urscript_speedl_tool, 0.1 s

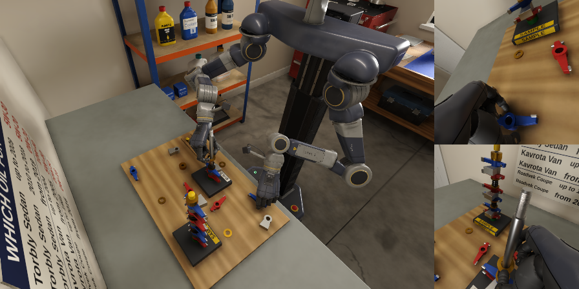R -12 653 561, 37 88 -29, -61 0 -79, 13, tips 17 26 106, 17 65 109, 6 44 67, -10 42 60, -21 40 54. L 173 780 463, 0 100 0, 28 0 96, 24, tips 15 -19 124, 16 -74 126, 7 -44 74, -10 -40 66, -21 -39 59. Base. Camera 808, 1 72 70, 100 -1 0

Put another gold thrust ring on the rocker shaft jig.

speedl(in_tool([-0.036, 0.001, 0.068, 0.00, 0.00, 0.00]), a=5) # right
rq_move(229) # right
set_thumb([0.000, 0.000, 0.000]) # right
set_index([0.000, 0.000, 0.000]) # right
set_middle([0.000, 0.000, 0.000]) # right
set_ring([0.000, 0.000, 0.000]) # right
set_little([0.000, 0.000, 0.000]) # right
speedl(in_tool([0.000, 0.000, 0.000, 0.00, 0.00, 0.00]), a=5) # left
rq_move(189) # left
set_thumb([0.000, 0.000, 0.000]) # left
set_index([0.000, 0.000, 0.000]) # left
set_middle([0.000, 0.000, 0.000]) # left
set_ring([0.000, 0.000, 0.000]) # left
set_little([0.000, 0.000, 0.000]) # left
set_base([0.000, 0.000, 0.00])
